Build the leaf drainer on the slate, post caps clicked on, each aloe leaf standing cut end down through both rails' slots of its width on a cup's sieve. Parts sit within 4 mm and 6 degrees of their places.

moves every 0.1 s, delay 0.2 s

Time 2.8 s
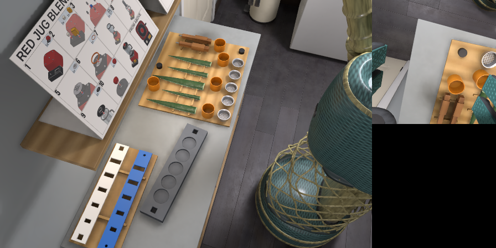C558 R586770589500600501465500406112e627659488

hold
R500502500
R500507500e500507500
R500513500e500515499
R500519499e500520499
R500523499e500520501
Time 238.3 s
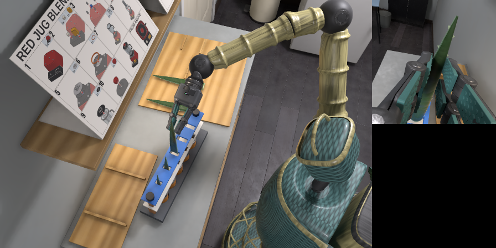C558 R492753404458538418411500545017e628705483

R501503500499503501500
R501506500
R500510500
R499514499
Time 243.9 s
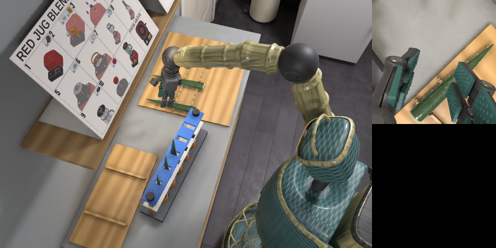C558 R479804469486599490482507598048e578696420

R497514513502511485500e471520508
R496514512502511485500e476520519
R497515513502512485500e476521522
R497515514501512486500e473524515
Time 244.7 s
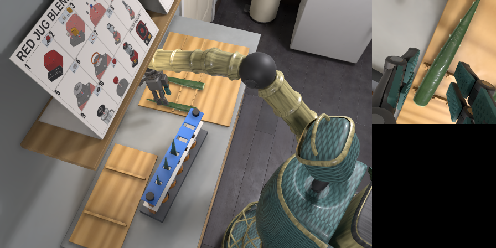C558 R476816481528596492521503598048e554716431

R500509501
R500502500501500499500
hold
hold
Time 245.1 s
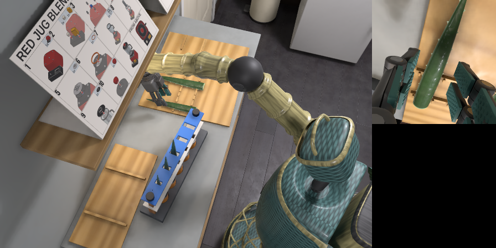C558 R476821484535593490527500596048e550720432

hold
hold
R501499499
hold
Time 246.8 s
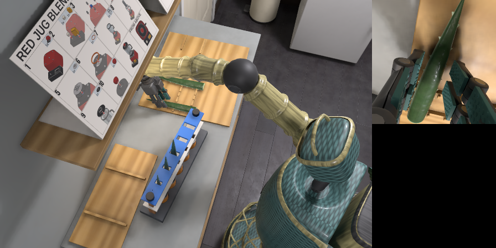C558 R474829485534593490528500596023e547724434

hold
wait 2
R500500500500500500497
hold
hold
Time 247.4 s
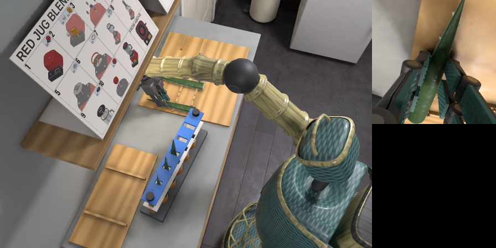C558 R474829485534593490528500596022e547724434

hold
hold
hold
R501494500501500504500
R503488499502500508500
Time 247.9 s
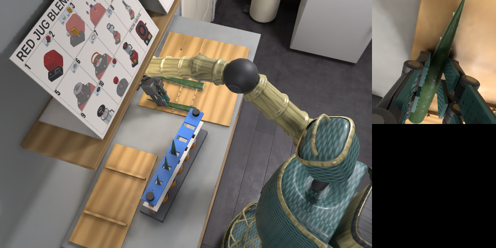C558 R474829485534593490528500596021e547724434

R505482498504500513500
R506480498505500516500e533466490
R508479498505500517500
R509479497504500517500
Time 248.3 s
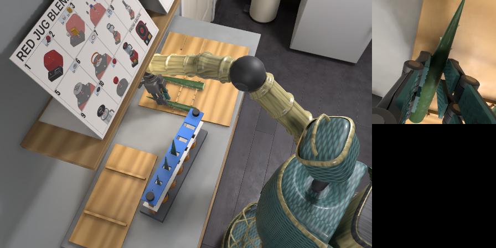C558 R475825485523597493528500596021e553717431

R511479496504500517500
R512479496505499517500
R513480495504497516500
R512481492503494515500
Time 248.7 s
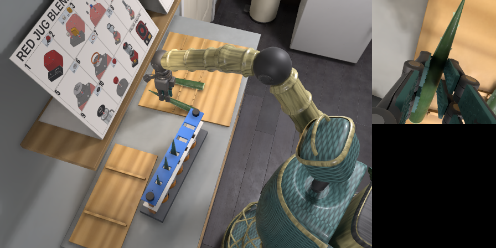C558 R480815483494600502527500596020e575699425

R510485489502490513500
R509487486501487511500e542485520
R509488485500486511500
R510489486500486511500
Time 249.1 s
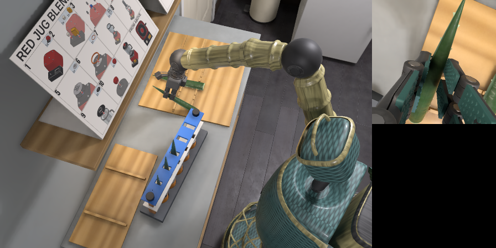C558 R485807478472596504516500599020e594690428

R511490488500486511500
R512491490499486511500
R514491491498486510500
R515491492497486510500
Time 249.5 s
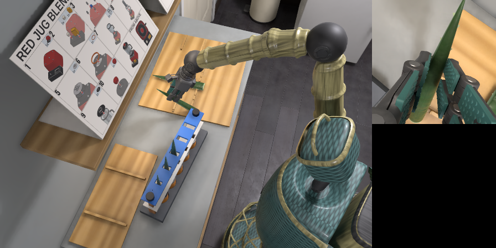C558 R489802472456590498494500600020e613687442

R514492493497486511500
R514493496496485511500
R515495498495485510500e543529563
R516495499495486510500e541534561
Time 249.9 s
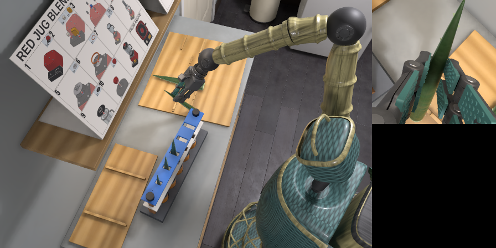C558 R495798469444581484473500596020e632693464

R516495500495486510500
R515495501494485509500
R514496503493485509500
R513497505493486509500
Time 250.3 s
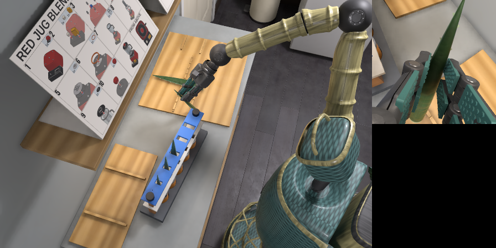C558 R503796468437570466452500588020e649709488

R514498507492486509500
R513498507492485508500
R511498510492485508500
R510498510491486507500e507548531
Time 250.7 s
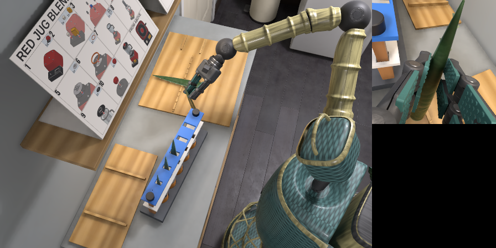C558 R509794471438557446434500575021e660731508

R509495511491486507500
R508492512491487506500
R505491509493489505500
R503492506495492504500
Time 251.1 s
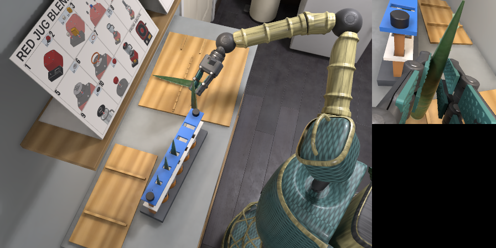C558 R514793476446543427420500560020e662749519

R501496503497496502500
R500499500
hold
hold
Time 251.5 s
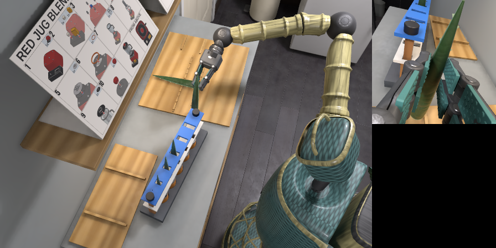C558 R515791479452536420414500552020e661752521

R498487499
R497473497
R491461491
R485456486501499499500e486479490
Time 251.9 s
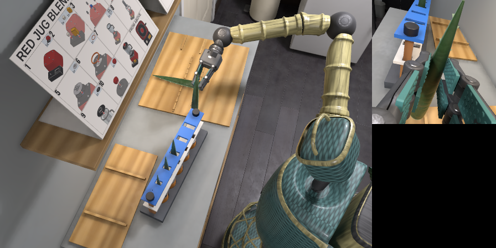C558 R515787479452535420414500552020e661750519

R476458481
R471464476501499499500
R470467471502499499500
R472469466
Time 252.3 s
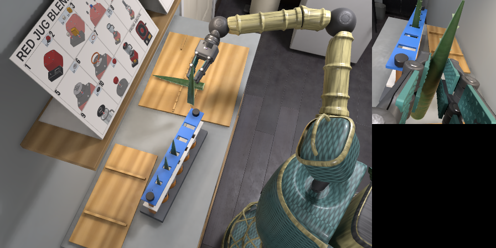C558 R507769472453537420414500551020e651739514

R477471461501499500500
R483474458502499499500e480478484
R490477453502499499500
R498482449
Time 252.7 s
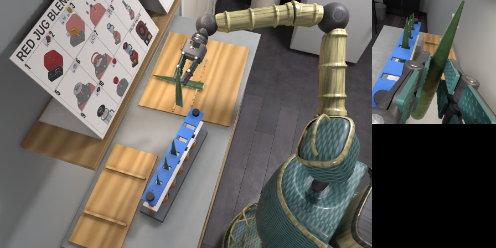C558 R495755457455540420413500549020e639727506

R506488449500500500500
R512492450
R514494450
R513497454e505491490
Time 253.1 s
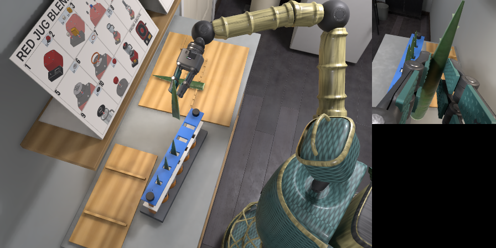C558 R495748435456542420412501548020e638719499

R509507471e502498498
R504516490e499504504
R501513500e499505505
hold
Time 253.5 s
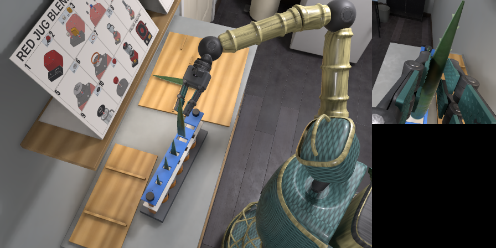C558 R500749418456542420412500548020e639717497

hold
R500499499
hold
hold
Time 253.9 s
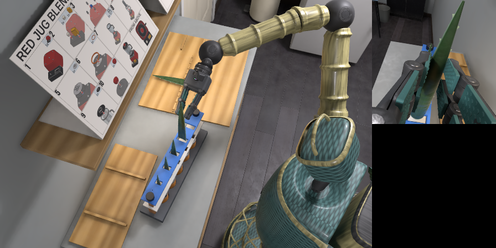C558 R500752418456541420412500548020e639718498

hold
R499500500
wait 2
R500500499
hold
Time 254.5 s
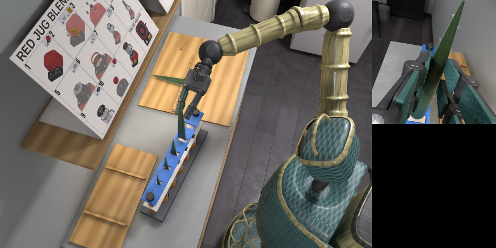C558 R500752418456541420412500548020e639718498

R499501500
R498501500500499500500
R499504500500498500500
R499507500
R500512500
R500516500
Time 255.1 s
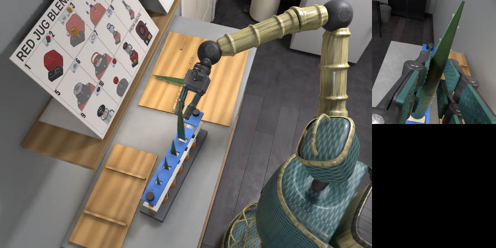C558 R499753419458542419411500547020e637718498

R499521500
R499527500
R500529499
R500526499e494512510
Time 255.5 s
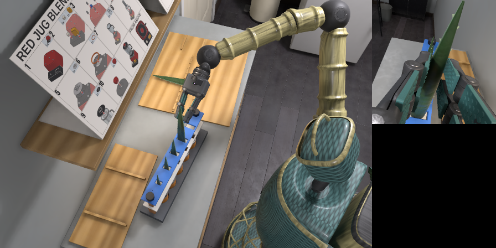C558 R499761419458541419411500547020e635721501

R500523499
R499520500
R500518500
R500520499
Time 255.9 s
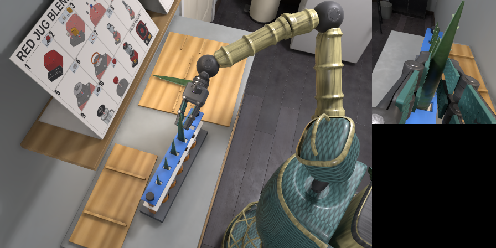C558 R499773419458541419412500547020e633726505

R500521500
R499520500
R500515499
R500507499
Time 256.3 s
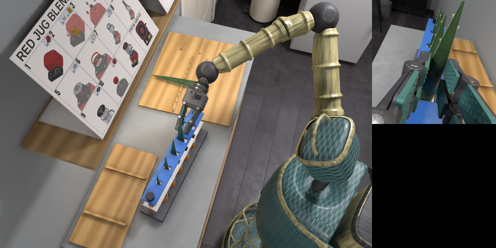C558 R499782419458541419411500547020e630729507

R500501500
hold
hold
hold
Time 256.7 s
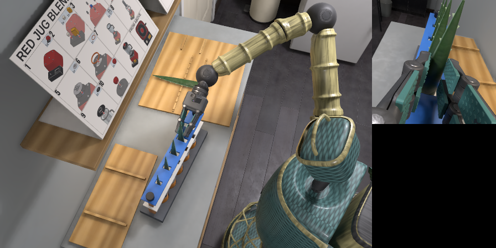C558 R499784419458541419411500546021e630730508

R501501499500500500520
hold
R500500500
hold
hold
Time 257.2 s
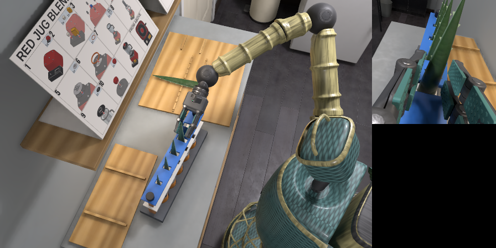C558 R499785419458541419411500546041e630731508

hold
hold
hold
R504490508
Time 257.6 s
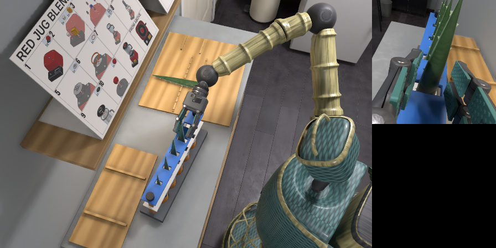C558 R499785419458541419411500546041e630730508

R508480517501501500500
R509476527504504498500e527485491
R506480533506507495503
R500490533509509492500
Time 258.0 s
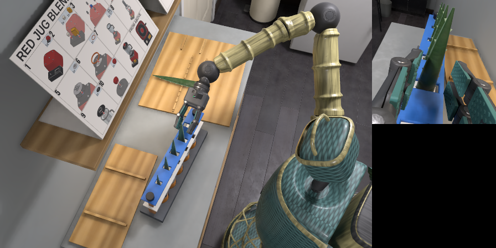C558 R501779424457542420412500548041e638727506

R495499531511511491500
R493504529512513490500
R493505530512513490500
R494505530511513490500
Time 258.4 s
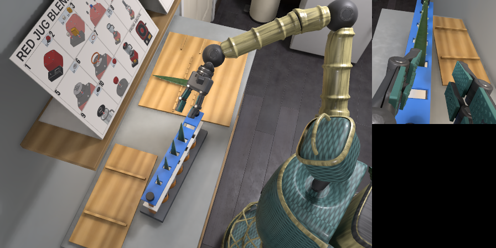C558 R501776438452557434420503560044e644713493

R493506530511513490500
R494507529511513489500
R494508529511513488503
R493509530510513488500e477477458
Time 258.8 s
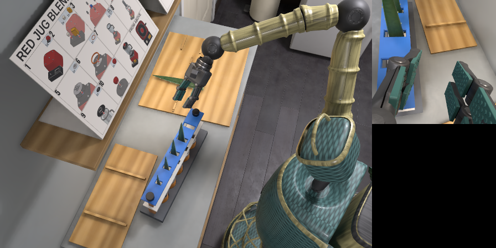C558 R499778452451573453434504575044e640700476

R493510530509512488500e473482462
R494512530509512487500e469484462
R494513529508513487500e465487463
R494514528507513487500e462491465
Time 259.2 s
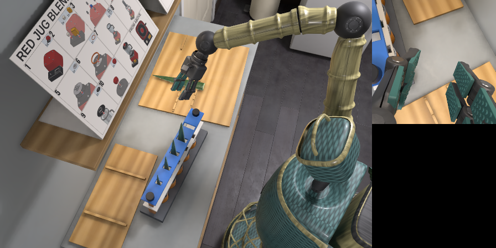C558 R496782465458586472450504586047e629691460

R493516528507512487503e458495469
R493517528506512486500e456500473
R494518528506513486500e454504477
R495519529505513486500
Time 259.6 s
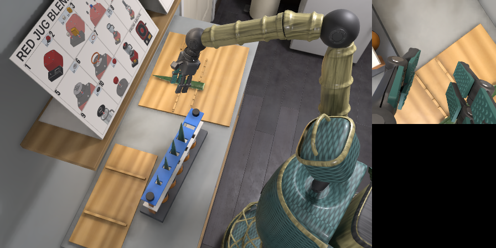C558 R494788478472595487468504594049e612689448

R495519529504512486500
R494521528503512485500
R494523528502512485500
R494524528502512486500
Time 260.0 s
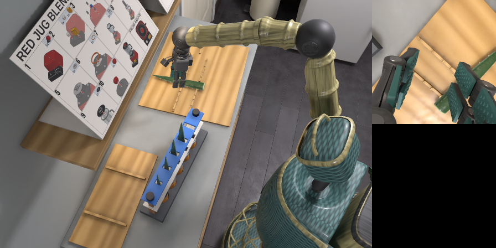C558 R492796491492600495487503599050e592694442

R494524528501512486500
R495524527500512486500
R494525528500512486500e459534516
R495524527500512486500e462537518
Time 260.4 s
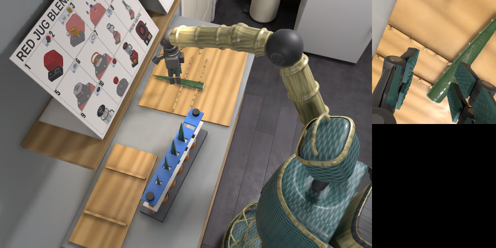C558 R490807504513599495507504600050e572706446

R495524525501511487500e465538517
R496522518501508490500e474530513
R498519510500504494500
R500511504500502498500
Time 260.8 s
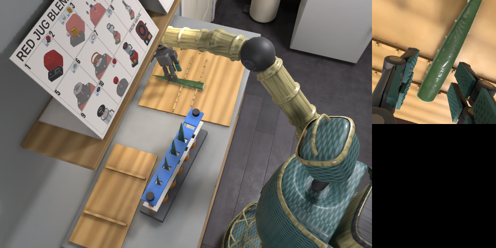C558 R488816515530595491523502597050e560719452

hold
hold
hold
R498508502
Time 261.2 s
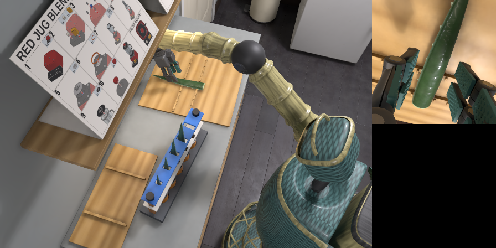C558 R487822518534593490528500596050e555724455

R495516504500500500493
R494519504
R494516503
R497508501
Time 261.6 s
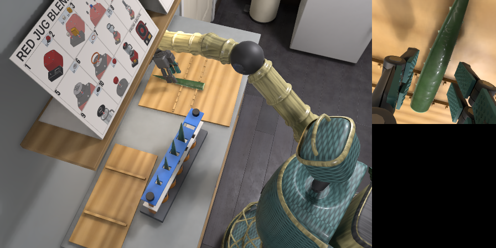C558 R486826519534593490528500596043e553728456

hold
hold
R500500499500499500486
hold
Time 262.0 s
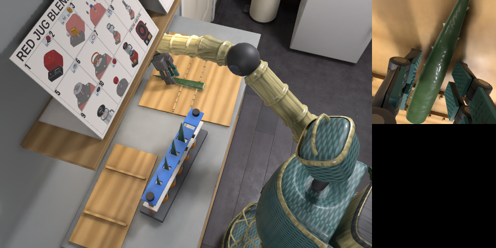C558 R485829520534593490528500596043e552729457

hold
R500499500
hold
hold
R500500500501500500497
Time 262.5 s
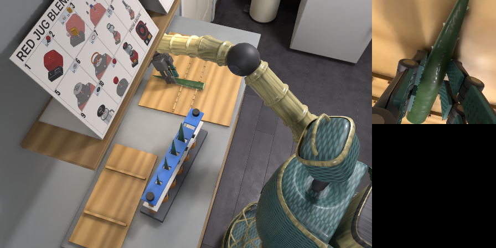C558 R485829520535593490527500596029e552729457

hold
hold
hold
hold
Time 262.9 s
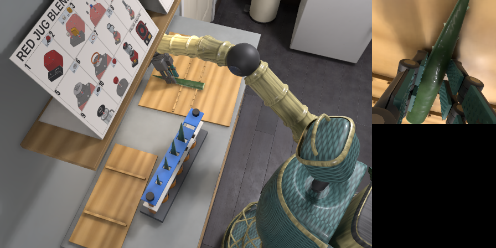C558 R485829520535593491527500596027e552729456

hold
R501494499501500504500
R503488499502500509500
R506482499503501513500
R506480498504501516500
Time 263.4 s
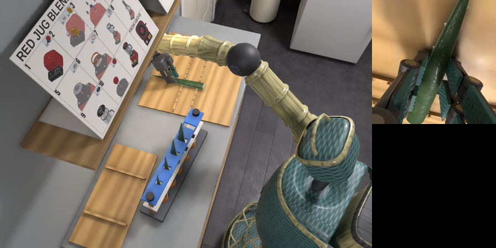C558 R485828520531595492527500596026e555725455

R507478496505500518500e533463482
R509477496505500518500e533464479
R512477497505500518500
R513478497505499518500
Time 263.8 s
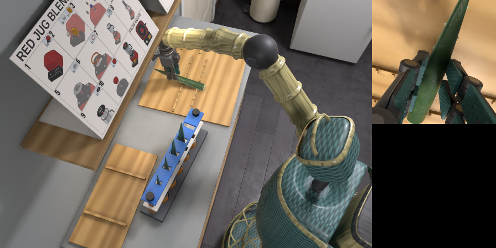C558 R488819518506600498527500596026e569709448

R514480494504497517500
R513481490503494515500
R511483488502490514500
R510485487501487513500
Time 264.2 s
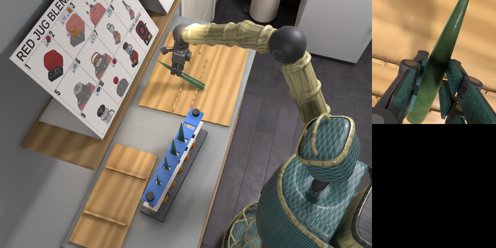C558 R493810516480598505524500597026e589696446

R512487488501487513500e557492528
R513488488500487513500e561498535
R515489489499487513500e560503538
R515489491499487513500e559509540
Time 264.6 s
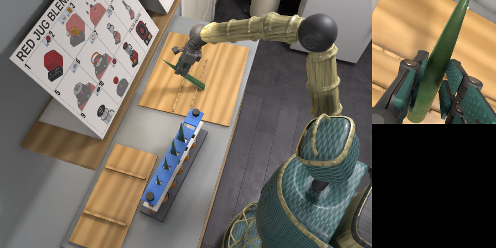C558 R498803510460591502505500600026e614692456

R515491493498487513500
R517492495497487513500
R517493497497487512500
R518493498496487512500
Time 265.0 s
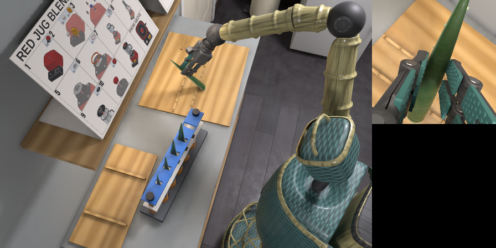C558 R505799506443581492485500599026e640699474

R517493499495487513500
R518495501495487513500
R518496503494486512500
R517497504494486511500e538557542
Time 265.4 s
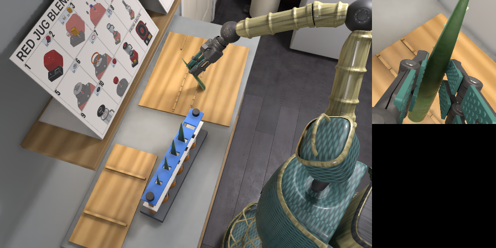C558 R513796505431568475466500594026e663716493

R516498507493487511500
R516498508492487511500
R514495509492487511500
R512492510493488510500
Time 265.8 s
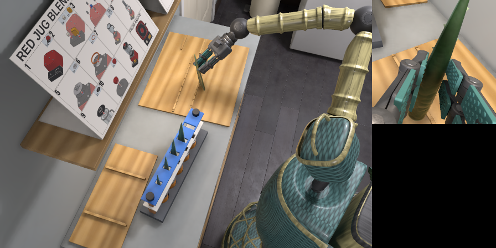C558 R520794507427553456448500585026e677740510

R510491509494490508500
R507492506495492506500
R503495502497496503500
R500498500
